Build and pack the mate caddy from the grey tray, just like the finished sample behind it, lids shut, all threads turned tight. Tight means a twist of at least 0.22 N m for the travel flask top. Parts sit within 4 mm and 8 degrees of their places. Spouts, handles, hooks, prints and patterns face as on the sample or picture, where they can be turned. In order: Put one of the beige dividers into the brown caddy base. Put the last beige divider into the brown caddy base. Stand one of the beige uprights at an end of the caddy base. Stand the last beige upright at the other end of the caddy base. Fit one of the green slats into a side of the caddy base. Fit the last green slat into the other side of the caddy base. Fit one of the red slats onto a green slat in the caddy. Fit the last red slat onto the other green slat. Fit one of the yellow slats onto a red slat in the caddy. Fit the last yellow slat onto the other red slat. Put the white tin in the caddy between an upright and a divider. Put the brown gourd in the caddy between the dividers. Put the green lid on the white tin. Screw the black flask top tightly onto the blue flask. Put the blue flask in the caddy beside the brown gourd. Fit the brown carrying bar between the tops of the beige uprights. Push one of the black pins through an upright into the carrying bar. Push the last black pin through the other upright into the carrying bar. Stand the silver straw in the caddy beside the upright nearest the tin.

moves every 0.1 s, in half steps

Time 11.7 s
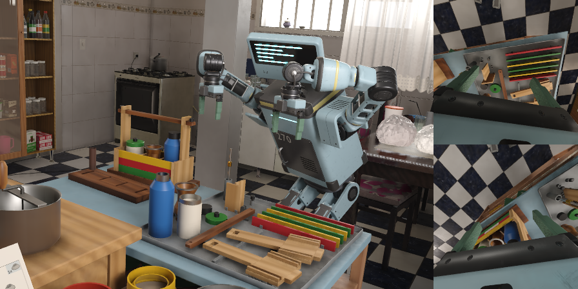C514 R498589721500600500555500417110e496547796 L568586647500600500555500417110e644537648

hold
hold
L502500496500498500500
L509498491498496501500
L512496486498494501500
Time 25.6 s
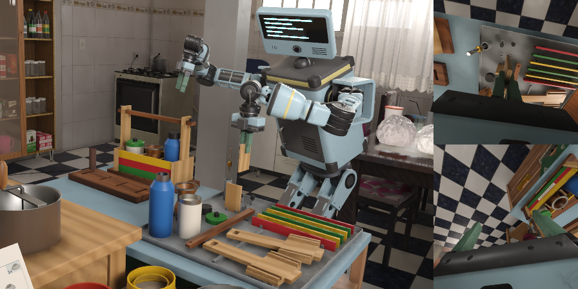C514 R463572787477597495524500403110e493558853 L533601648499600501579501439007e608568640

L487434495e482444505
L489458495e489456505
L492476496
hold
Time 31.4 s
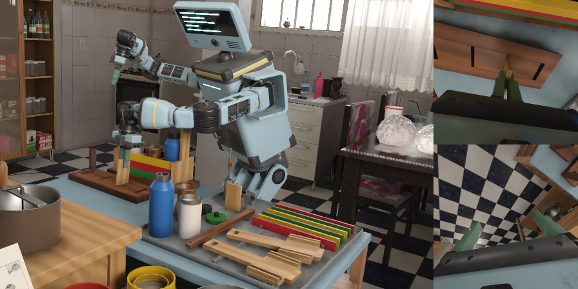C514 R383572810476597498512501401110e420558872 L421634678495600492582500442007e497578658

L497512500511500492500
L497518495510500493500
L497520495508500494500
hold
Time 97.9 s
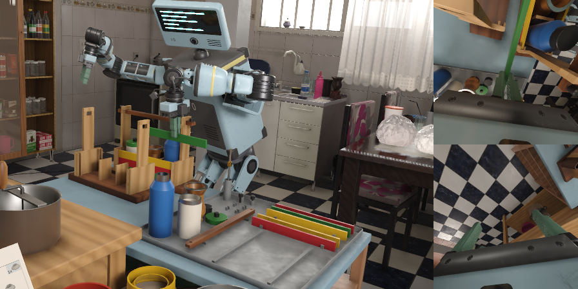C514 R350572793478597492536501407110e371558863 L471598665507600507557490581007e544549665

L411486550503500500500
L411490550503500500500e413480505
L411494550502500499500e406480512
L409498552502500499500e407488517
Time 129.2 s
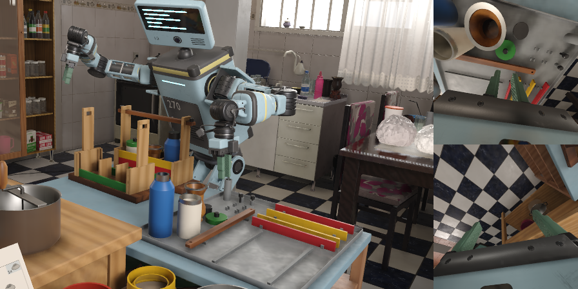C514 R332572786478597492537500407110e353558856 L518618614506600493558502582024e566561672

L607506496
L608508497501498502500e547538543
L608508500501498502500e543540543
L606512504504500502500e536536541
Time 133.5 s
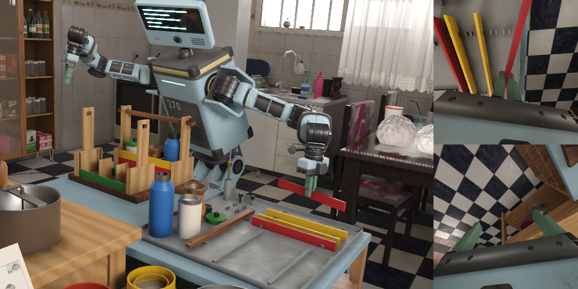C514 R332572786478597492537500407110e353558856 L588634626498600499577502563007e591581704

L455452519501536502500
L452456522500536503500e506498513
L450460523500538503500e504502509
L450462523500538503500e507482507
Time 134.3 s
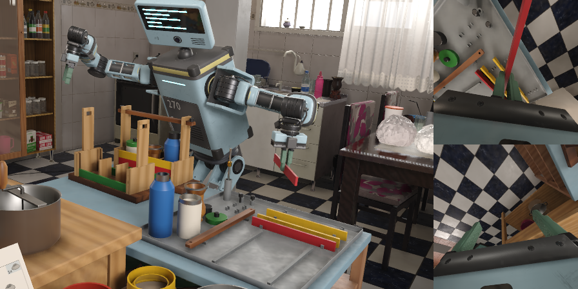C514 R332572786478597492537501407110e353558856 L565615637495600500600505508007e594573708

L442472526500536503500e502478499
L442474526501536502500e500482497
L442474526501538502500e498474490
L440474525502538503500
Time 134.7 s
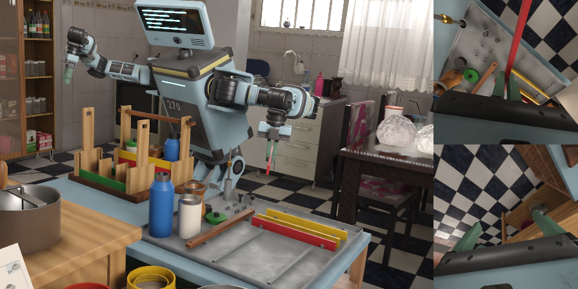C514 R332573786478597492537501407110e353558856 L555610642495600501598506483007e594568707

L440478525502536503500
L441482524501536502500
L441478524500538503500
L441480527501538502500e491484480
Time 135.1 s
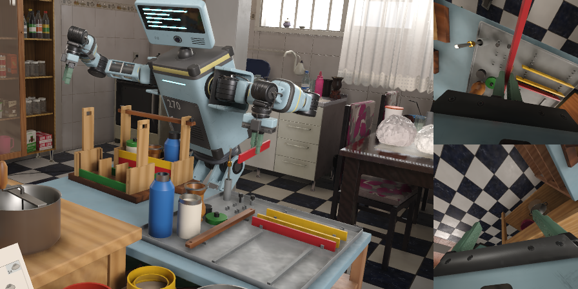C514 R332572786478597492537501407110e354557856 L540604648493600503588507453007e592566703

L438482526501536502500
L438484526502536503500
L440484525502538503500
L440484525503538500500
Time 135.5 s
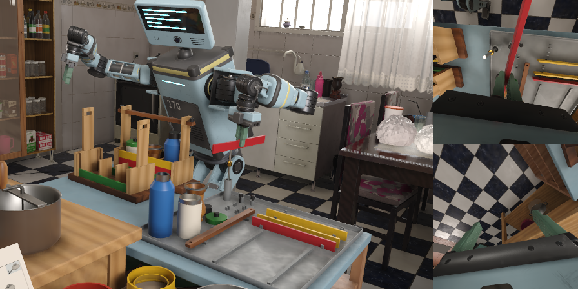C514 R332572786478597492537500407110e353558856 L527600654493600506571509430007e589563697

L438486526503536500500
L438488526501536502500
L440488525501536502500
L438488526501538502500
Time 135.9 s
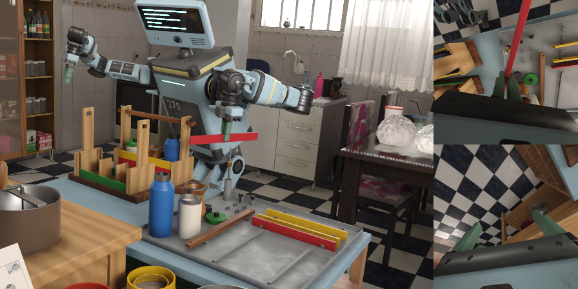C514 R332572786478597492537500407110e353558856 L513597659495600508548510413007e583562688

L437490525503538500500
L437492525503536500500
L437492525503536500500
L440492525501538502500
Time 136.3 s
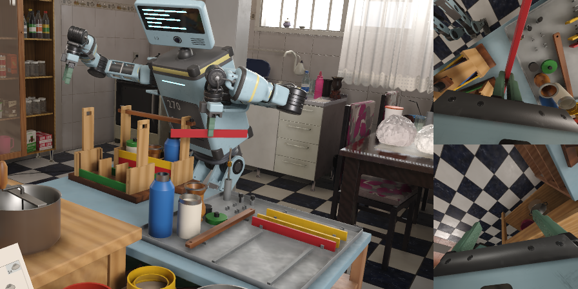C514 R332572786478597492537501407110e353558856 L499595665498599511522511403007e573560678

L440494525503538500500
L438496526503536500500
L437496525503536500500
L437496525503538500500e436488462
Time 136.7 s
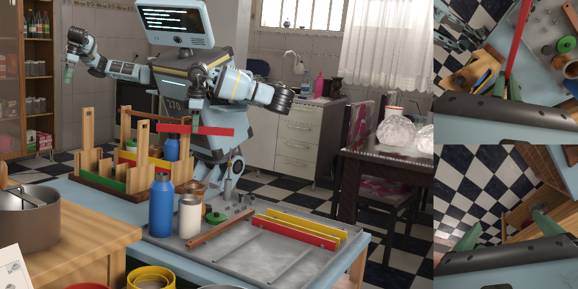C514 R332572786478597492537501407110e353558856 L486594671501599513494513401007e560560668

L438498524503538500500e433484467
L438500524501536502500
L438502524503536500500
L437502522503538500500
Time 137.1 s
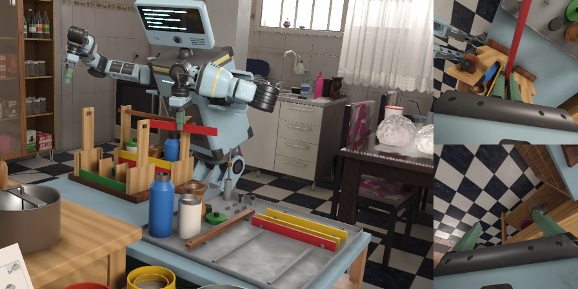C514 R332572786478597492537501407110e353558856 L472593676505599514466515407007e544557662

L436504523502536499500
L428508526500532500500
L420510529500528500500
L413516532500518500500e404496492
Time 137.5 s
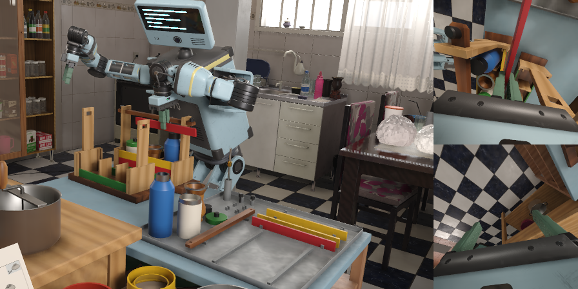C514 R332572786478597492537501407110e353558856 L457595681509599513444516418007e525557658

L405522532e401496499
L404528533501500502500e403502505
L405534532
L410546529
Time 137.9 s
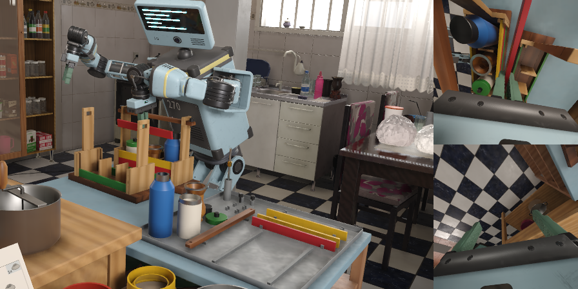C514 R332572786478597492537501407110e353558856 L436601688510599513442516420007e504557658

L416556527
L430568522
L445574516
L467568509e469528512
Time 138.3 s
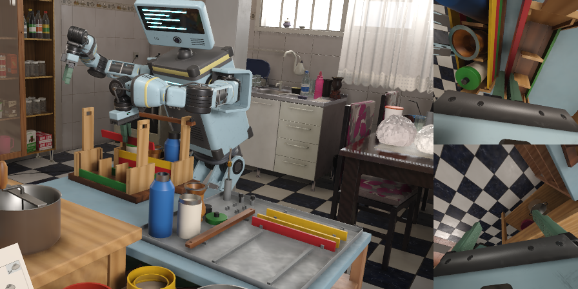C514 R332572786478597492537501407110e353558856 L420615694510599513442516420007e488564662

L487554502e489518505
L497530500500500500500
hold
hold
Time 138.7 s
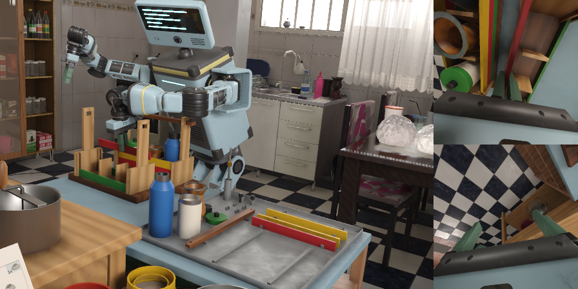C514 R332572786478597492537500407110e353558856 L418622694510599513442516420007e486567663

hold
Le502488499
Le497466500
Le494450502
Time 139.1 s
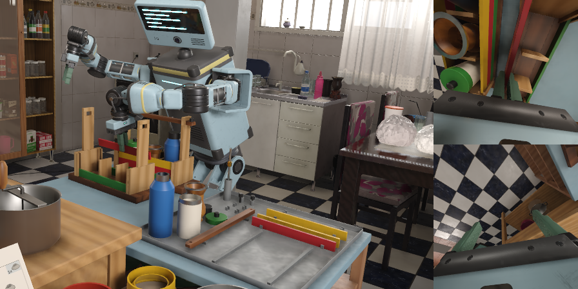C514 R332572786478597492537501407110e353558856 L418622694510599513442516420007e486563663

Le493446505
Le493444507
Le490448510
Le489446512
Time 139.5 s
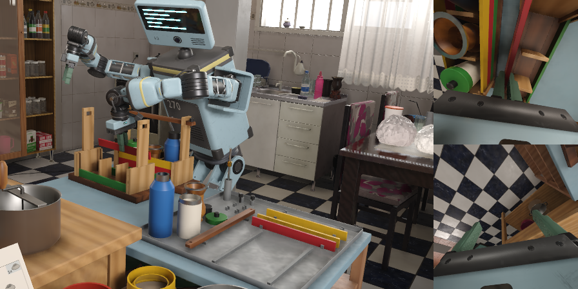C514 R332573786478597492537501407110e353558856 L418622694510599513442516420007e485552665

Le489444515
L498498501500502500500e488444518
Re500502500 Le485452520
Le488454521
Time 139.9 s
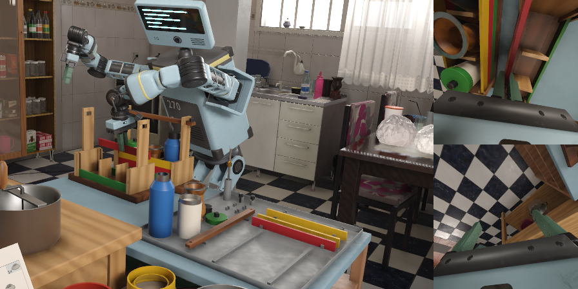C514 R332572786478597492537500407110e353558856 L418622694510599513442516420007e482540669

L502500499
hold
hold
hold
hold
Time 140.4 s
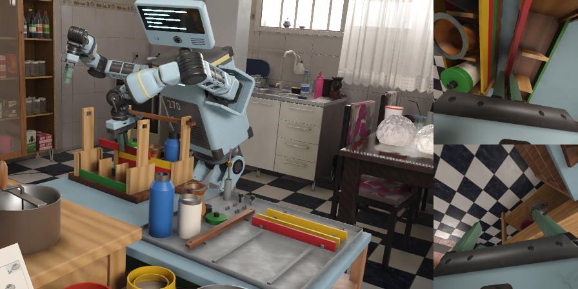C514 R332572786478597492537501407110e353558855 L418622694510599513442516420007e481537670

L500510500498498501500
L500520500
L501520502
L500516500
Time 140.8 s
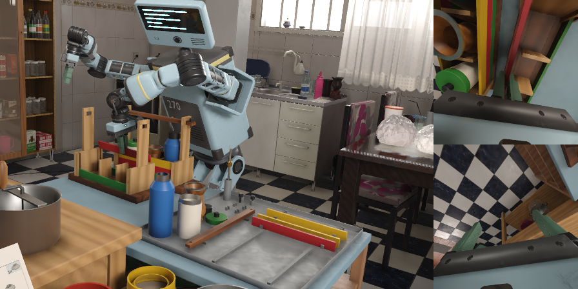C514 R332572786478597492537500407110e353558855 L418625694509599512443515420007e481539670

L498510497500500503500
L497506495498500504500
L498504497489500508500
L499502498480500514500e509490499
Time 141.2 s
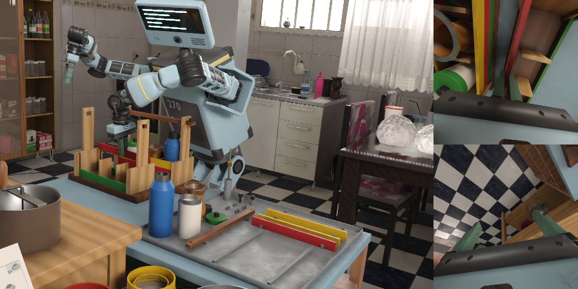C514 R332572786478597492537500407110e353558855 L418627694507599511442513419007e481538670

L500504500482500513500
L502506503490500507500
hold
L501500502498500501500
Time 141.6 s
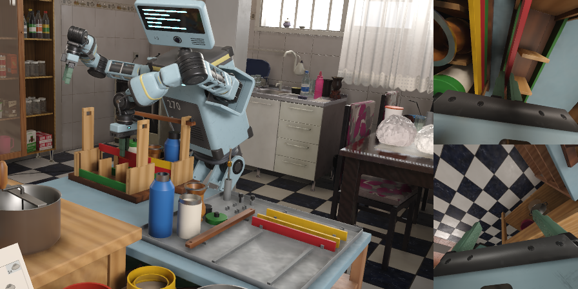C514 R332572786478597492537500407110e353558855 L418628694500600500442500418007e482537669

hold
hold
L500514500
L500528500e495526493
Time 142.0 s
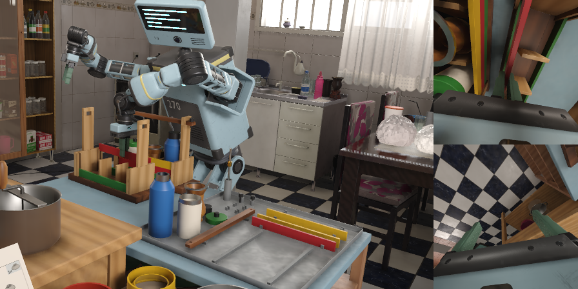C514 R332572786478597492537500407110e353558855 L418629694499600499442499418007e482538669

Re500500500 L500542500e495546489
L500550500
L500546500
L501536502
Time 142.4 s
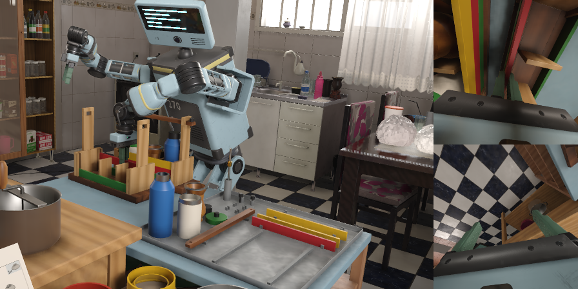C514 R332572786478597492537500407110e353558855 L418638694499600500442499418007e480546668

L500524500
L502518499
hold
hold
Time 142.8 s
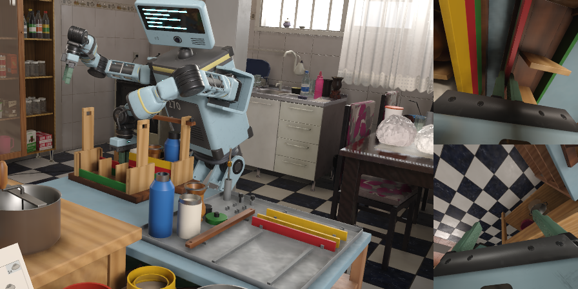C514 R332572786478597492537500407110e353558856 L418642694500600499442499418007e479548668

L500504500
L500502500
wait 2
L500502500500500500512
hold
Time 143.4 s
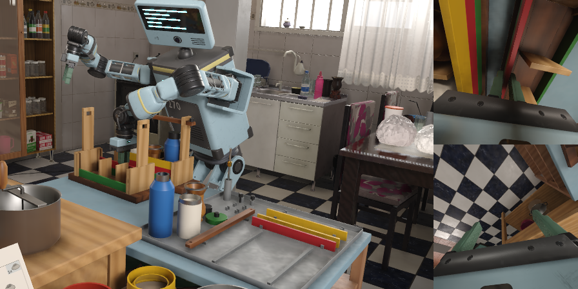C514 R332572786478597492537500407110e353558856 L418642694500600499442499418014e479548668

hold
hold
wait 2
L500484500500500500505
L500466500
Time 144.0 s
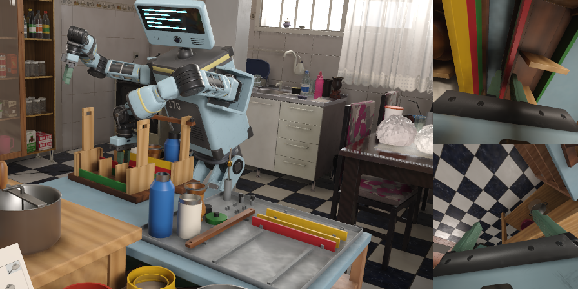C514 R332572786478597492537500407110e353558856 L418640694499600499442499419024e479548668

L500446500
L503430500e517458500
L512414499e530448501
L524404496e545446498
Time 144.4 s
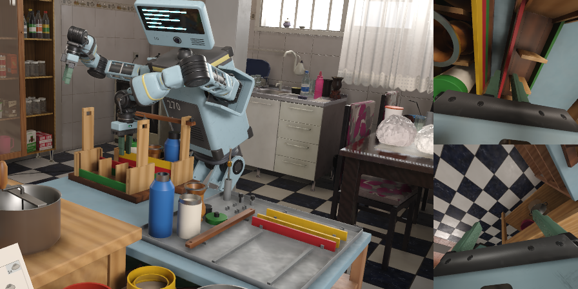C514 R332572786478597492537500407110e353558855 L420623694499600499442499419024e484539668

L544406489e561450494
L561418482
L575432474499500498500
L582440467498500497500
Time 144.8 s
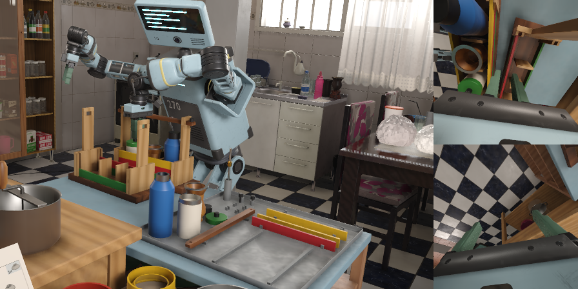C514 R332572786478597492537500407110e353558855 L434606689500600499442499419024e501530665

L586452462e601508483
L589462457499500496500e603524484
L593470452498498494500e603540486
L593476452497498495500
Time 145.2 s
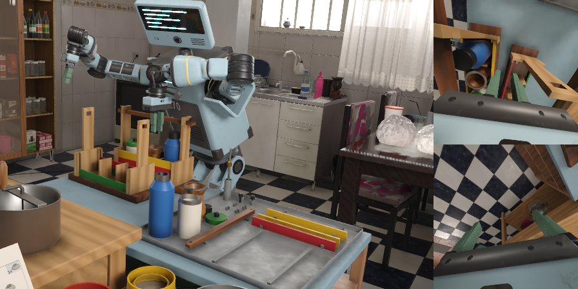C514 R332572786478597492537500407110e353558855 L451598681502600498442499418024e524534662

L594482449497500495500
L592482447497500495500e596546508
L593488444497500495500
L593494442498500494500
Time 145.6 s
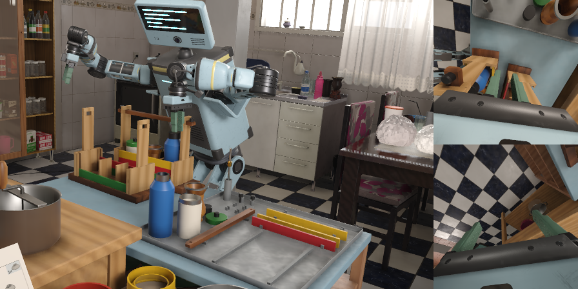C514 R332572786478597492537500407110e353558855 L474594669504600496442499418024e546545664

L592498440498500494500
L592498440497498495500
L591502438497498495500
L590504437497500495500
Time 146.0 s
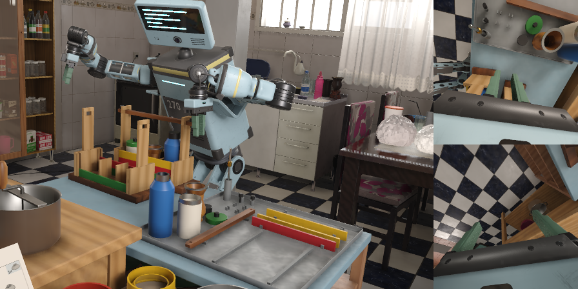C514 R332572786478597492537500407110e353558855 L494594656507600494443500418024e562556670

L590508437497500495500
L589510435497500495500
L589512435497500495500
L588514433497500495500
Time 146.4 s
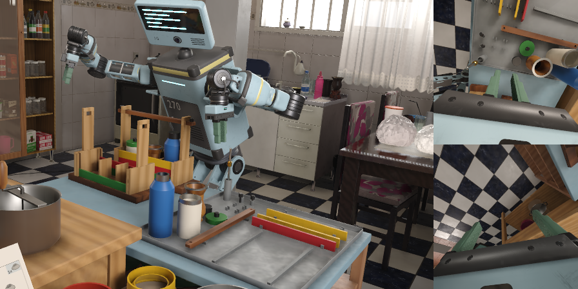C514 R332572786478597492537500407110e353558855 L513597642509599493442499418024e573565678

L585518433498498494500
L585520433498498494500
L585524433495500493500
L582528433
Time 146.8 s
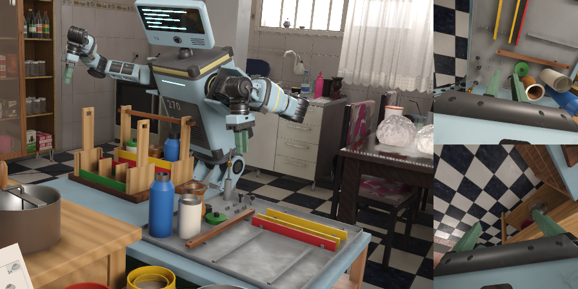C514 R332572786478597492537500407110e353558855 L532601628513599491443500418024e578569683

L578530430497500495500
L577534429497500495500
L575538430497500495500e497506500
L573544429497500495500
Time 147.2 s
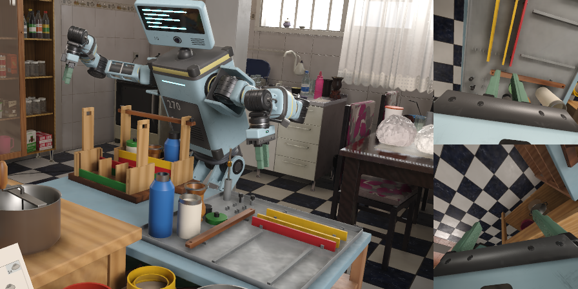C514 R332572786478597492537500407110e353558855 L548609613515598490443501418024e579569684

L568550430495500496500
L565556432495500493500
L558564433
L551572437497500495500
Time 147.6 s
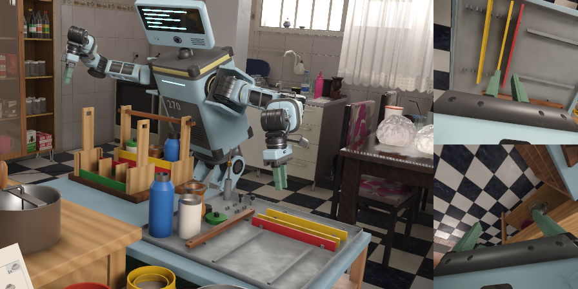C514 R332572786478597492537500407110e353558855 L560620601518598489443501418024e575567680

L541580447495500496500
L532584458495502496500
L522572472
L513554484498500497500
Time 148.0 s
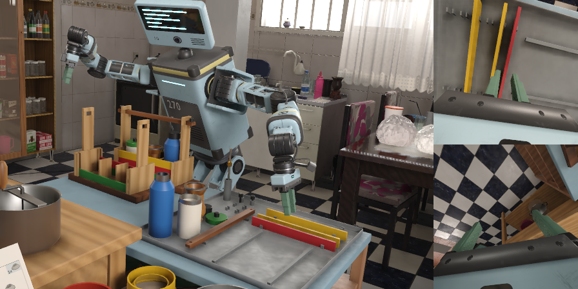C514 R332572786478597492537500407110e353558855 L568639592520597487443501418024e567565673

L504530492
L500510497497500500500
hold
hold
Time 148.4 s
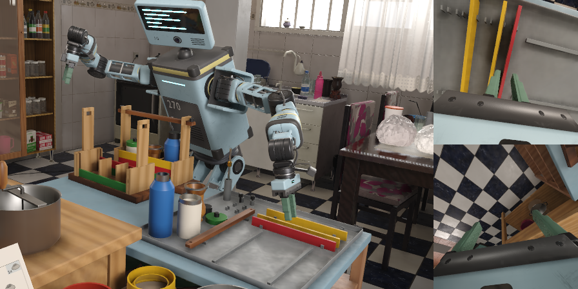C514 R332572786478597492537500407110e353558855 L568641591521597486443500418024e565565672

L500512497
L503526498
L507538495
L510544493
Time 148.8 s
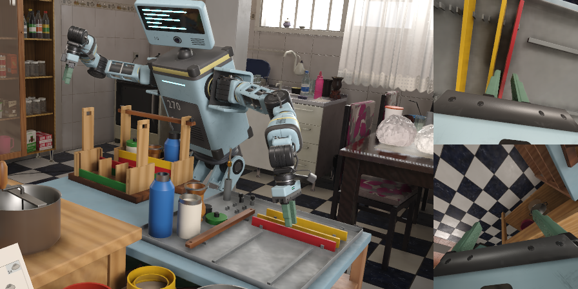C514 R332572786478597492537500407110e353558855 L569647590520597486444500417024e563566670

L508536494
L507526495
Le494512499
L502504499
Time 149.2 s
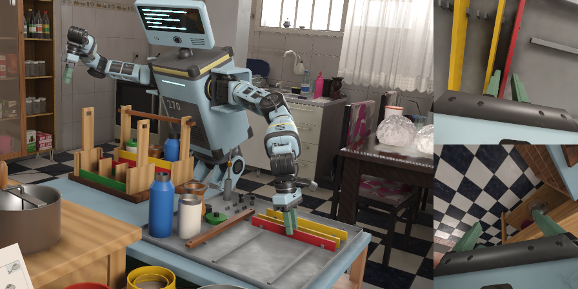C514 R332572786478597492537500407110e353558855 L570652589520597486443500417024e559568668

hold
hold
L500500500500500500476
hold
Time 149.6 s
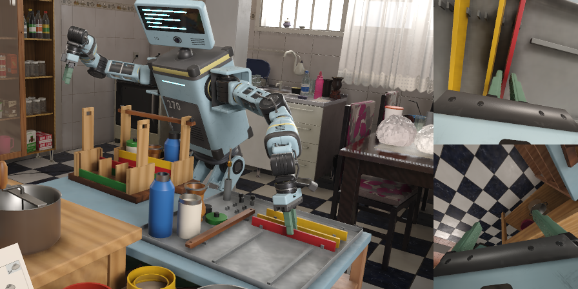C514 R332572786478597492537500407110e353558855 L570652589520597486443500418010e559568668

hold
hold
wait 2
L500486500
L497468500
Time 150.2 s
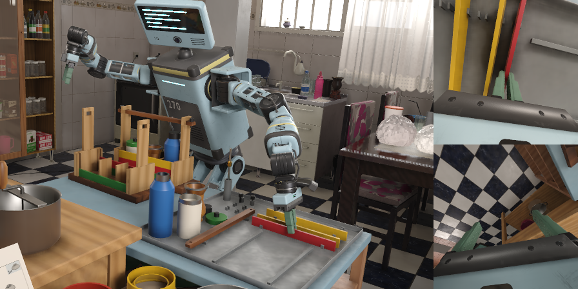C514 R332572786478597492537500407110e353558855 L570651589521597486443500418007e559568668

L496446498
L490430497
L475418496498500501500
L455412495
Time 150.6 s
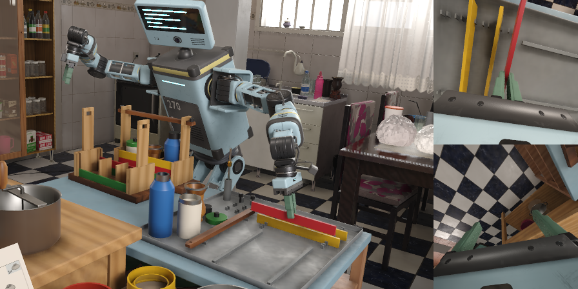C514 R332572786478597492537500407110e353558855 L568637589520597485443499418007e564565671

L437416498498500501500
L423428502498500501500
L414438507498500501500
L408446511498500501500
